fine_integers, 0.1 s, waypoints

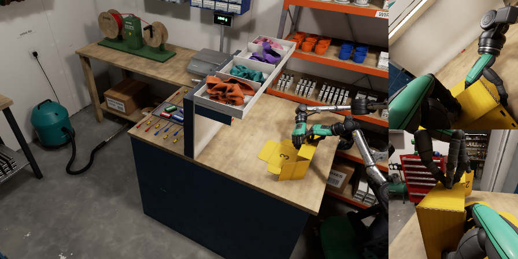R 468 -236 917, -38 47 -79, 60 78 18, 51, tips 14 15 124, 20 82 125, 4 80 125, -12 78 122, -28 80 109. L 478 -180 1013, 19 -10 -98, -85 48 -22, 0, tips 12 -40 119, 21 -46 124, 4 -48 124, -12 -51 122, -28 -87 109. Base. Camera 1021 976 1982, 5 -77 -63, -100 -7 1
46771,-23588,91712,-7476,-24446,-4873,5107,1407,1535,12410,2046,8237,12529,423,8048,12505,-1228,7797,12173,-2771,7961,10896,47820,-18016,101349,-15130,26070,-2805,0,1165,-4006,11908,2059,-4650,12426,374,-4782,12351,-1222,-5052,12154,-2780,-8708,10914,0,0,0

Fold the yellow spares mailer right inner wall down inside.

46130,-23589,91290,-7066,-24103,-3768,3676,1506,2435,12310,2046,7337,12429,423,7648,12405,-1229,7563,12172,-2767,7743,10897,47758,-17942,100567,-15339,26059,-2759,0,1094,-4001,11920,2063,-4733,12437,356,-4918,12534,-1227,-5100,12159,-2779,-8712,10912,0,-7,1
